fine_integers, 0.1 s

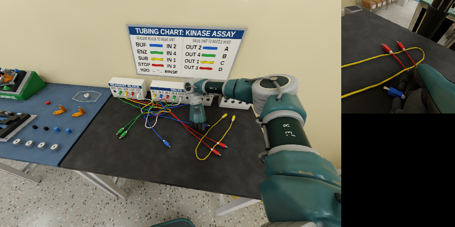R 503 -271 -4, -4 -31 -95, -95 30 -6, 5, tips 17 32 107, 18 61 107, 7 44 74, -10 40 66, -21 39 60. Base. Head -12 46. Camera 132 -19 528, 68 -14 -72, -20 -98 0
50331,-27107,-401,17111,-23520,3398,532,1738,3222,10690,1814,6141,10701,662,4367,7375,-994,4040,6580,-2111,3865,5999,0,0,0,-2020,8043

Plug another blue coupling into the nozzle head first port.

50454,-27112,-652,17109,-23534,3445,330,1736,3392,10679,1795,6011,10795,661,4372,7390,-999,4035,6566,-2083,3860,6005,2,-6,0,-2024,8043
